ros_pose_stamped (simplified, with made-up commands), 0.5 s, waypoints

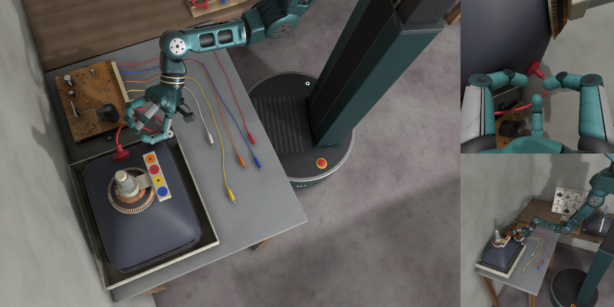R 594 279 157, 69 69 -23, 59 -36 72, 27, tips 0 -26 137, 17 10 132, -17 10 129. Base. Camera 434 658 1066, -8 -32 -94, -99 9 5
pose: {position: {x: 0.5941, y: 0.2790, z: 0.1572}, orientation: {x: 0.542, y: 0.566, z: 0.621, w: 0.016}}
gripper: {position: 0.0272}
thumb: {thumb_x: 0.0000, thumb_y: -0.0262, thumb_z: 0.1370}
index: {index_x: 0.0168, index_y: 0.0097, index_z: 0.1318}
middle: {middle_x: -0.0174, middle_y: 0.0101, middle_z: 0.1293}
base: {forward: 0.0000, left: 0.0000, turn_left: 0.000}

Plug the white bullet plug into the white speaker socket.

pose: {position: {x: 0.5607, y: 0.2399, z: 0.1643}, orientation: {x: 0.613, y: 0.532, z: 0.583, w: -0.017}}
gripper: {position: 0.0207}
thumb: {thumb_x: 0.0000, thumb_y: -0.0189, thumb_z: 0.1363}
index: {index_x: 0.0161, index_y: 0.0095, index_z: 0.1359}
middle: {middle_x: -0.0166, middle_y: 0.0096, middle_z: 0.1357}
